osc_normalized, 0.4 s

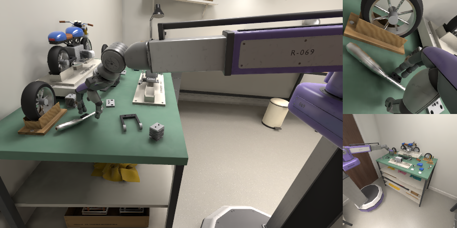R 774 -173 887, 0 0 -100, 88 -47 0, 50, tips 15 15 122, 24 80 123, 7 80 123, -9 32 78, -18 32 71. Base. Camera 566 376 1201, -11 -87 -48, -99 7 11

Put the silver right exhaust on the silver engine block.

[-0.005, -0.004, 0.127, 0.000, 0.000, 0.000, -0.07, 0.000, 0.000, 0.000, 0.000, 0.000, 0.000, 0.000, 0.000, 0.000, 0.000, 0.000, 0.000, 0.000, 0.000, 0.000, 0.000, 0.000, 0.000]
